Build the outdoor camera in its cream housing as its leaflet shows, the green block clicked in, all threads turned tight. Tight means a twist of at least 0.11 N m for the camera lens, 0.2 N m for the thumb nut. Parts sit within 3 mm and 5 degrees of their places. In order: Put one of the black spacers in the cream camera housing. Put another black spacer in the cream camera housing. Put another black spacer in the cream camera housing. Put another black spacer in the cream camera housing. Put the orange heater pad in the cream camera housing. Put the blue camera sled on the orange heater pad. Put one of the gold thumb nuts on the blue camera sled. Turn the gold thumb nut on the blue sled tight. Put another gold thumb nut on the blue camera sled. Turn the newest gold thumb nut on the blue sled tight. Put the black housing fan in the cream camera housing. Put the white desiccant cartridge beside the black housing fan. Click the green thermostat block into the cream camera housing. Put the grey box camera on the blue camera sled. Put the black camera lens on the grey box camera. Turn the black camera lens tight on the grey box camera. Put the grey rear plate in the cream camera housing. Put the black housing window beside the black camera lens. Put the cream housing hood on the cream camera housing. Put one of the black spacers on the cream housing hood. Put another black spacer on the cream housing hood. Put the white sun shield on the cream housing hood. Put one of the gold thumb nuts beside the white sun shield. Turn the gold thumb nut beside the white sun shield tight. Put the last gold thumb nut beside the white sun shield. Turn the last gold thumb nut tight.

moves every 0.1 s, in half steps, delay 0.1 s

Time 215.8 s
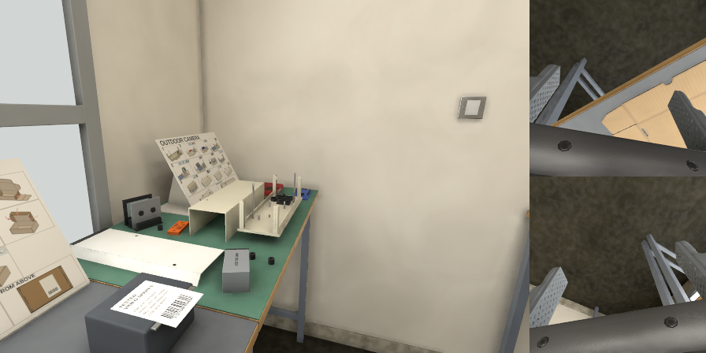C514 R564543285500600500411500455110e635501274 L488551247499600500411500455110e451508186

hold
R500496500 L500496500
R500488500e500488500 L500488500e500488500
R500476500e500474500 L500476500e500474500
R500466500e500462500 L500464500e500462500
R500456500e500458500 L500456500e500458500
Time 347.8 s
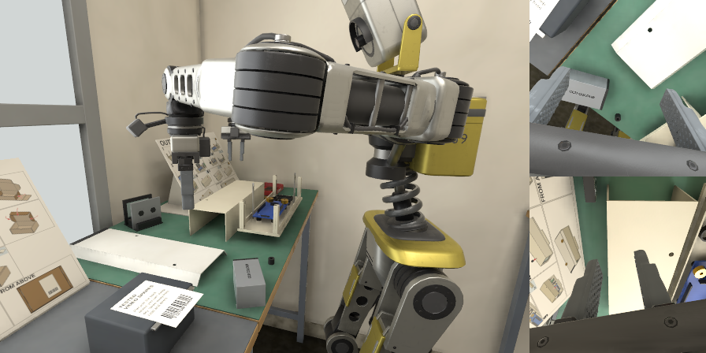C514 R471551520499598481600499492034e542507539 L462546382500600500475500597092e503497322

R482580551492528503500
R485570541493524501500
R490554524496514500500
R494536508
R500518500
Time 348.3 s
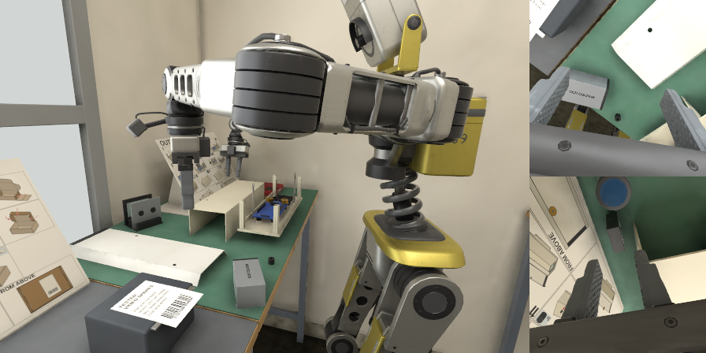C514 R466569532493597475596499471034e542513538 L462546382500600500474500597092e503497322

R500506500
R500500500
hold
R500502500
R500510500
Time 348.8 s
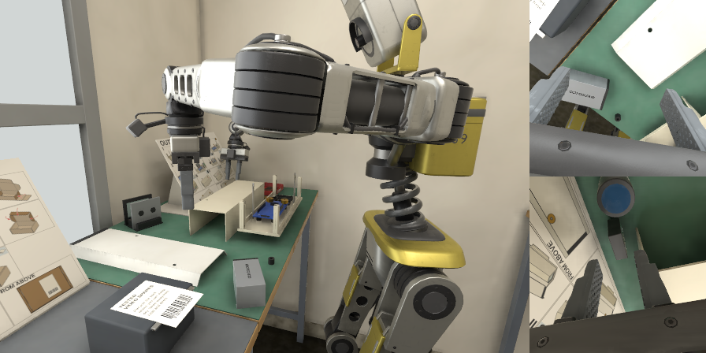C514 R466573533493597475595499470034e541514537 L462546382500600500474500597092e503497322

R499524497
R500538496502500501500
R499548497
R501548498
R500542500
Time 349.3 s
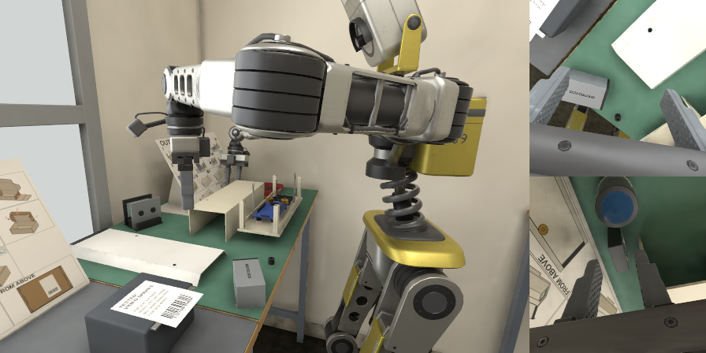C514 R466580532492597476595500470034e541516537 L462546382500600500475500597092e503497322

R500534500499500502500
R500526500
R500514500
R500504500
hold
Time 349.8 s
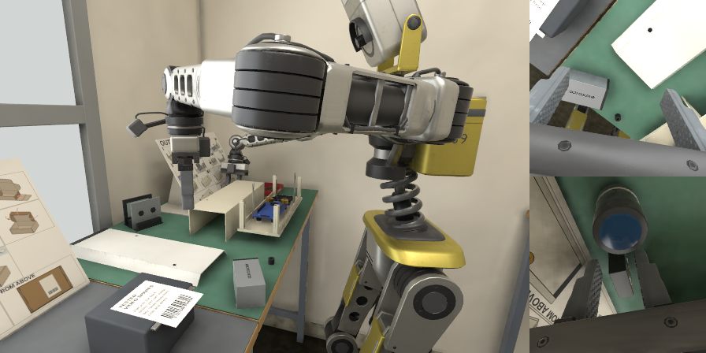C514 R466588532492597475595501470034e540520535 L462546382500600500475500597092e503497322

R500500500500500500477
hold
hold
R500500500
hold
hold
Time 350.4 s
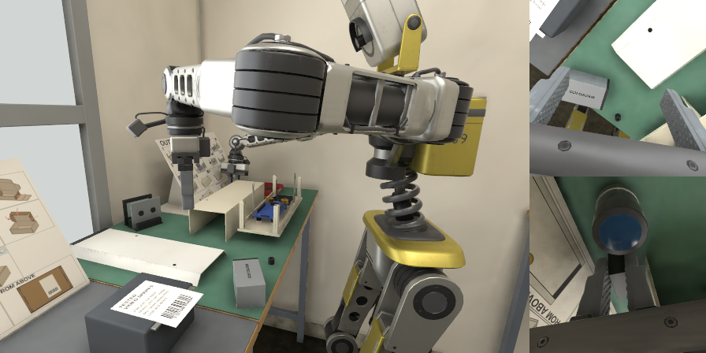C514 R466588532492597475595501470015e540520535 L462546382500600500475500597092e503497322

R500482500
R500462500
R500434500500498500500
R500412500500496500500
R500394500500496500500e502456512
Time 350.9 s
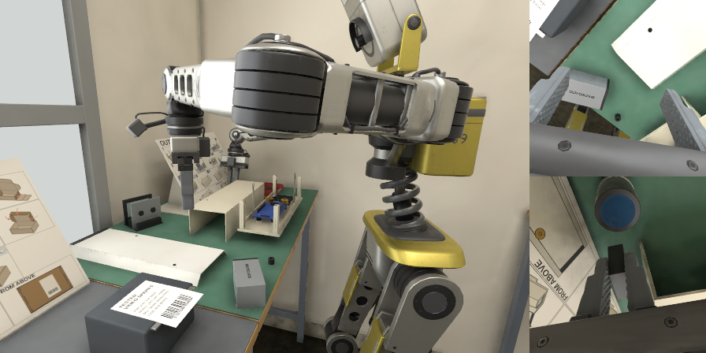C514 R466578532492597476596501471015e541517537 L462546382500600500475500597092e503497322

R501386498500494500500
R512388488498490499500
R529400473499484497500
R551430452501462498500
R572462433500440500500
